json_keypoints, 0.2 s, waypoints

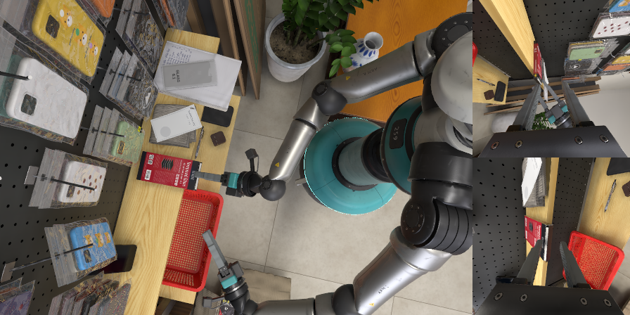R 507 172 13, 84 2 -53, -53 -1 -85, 37. L 453 329 68, 65 -76 -1, 1 0 100, 44. Camera 391 213 1002, 3 -12 -99, -98 -22 -1
{"right": {"points": [405.2, 169.6, 77.5, 521.8, 172.1, 37.4, 491.4, 171.3, -10.7]}, "left": {"points": [375.0, 420.8, 68.4, 453.1, 329.4, 99.8, 452.7, 329.5, 35.8]}}

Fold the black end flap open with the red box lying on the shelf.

{"right": {"points": [405.1, 169.4, 73.5, 521.7, 172.1, 33.4, 491.4, 171.3, -14.7]}, "left": {"points": [375.0, 420.8, 68.5, 453.1, 329.4, 99.8, 452.7, 329.5, 35.8]}}
